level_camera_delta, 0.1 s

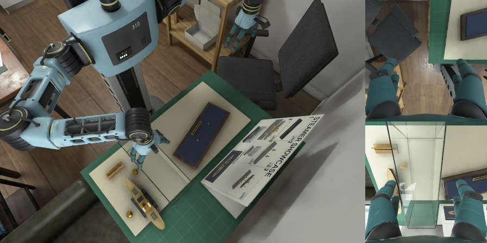R -116 692 223, 0 100 0, 72 0 70, 112, tips 19 -66 131, 19 66 131, -19 66 131, -19 -66 131. L 241 603 679, 0 100 0, -72 0 -69, 112, tips 19 66 131, 19 -66 131, -19 -66 131, -19 66 131. Base. Camera 1687, 0 90 44, 100 0 0

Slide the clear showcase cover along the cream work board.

R500499496i500500500m500500500 L500500500 B500500500
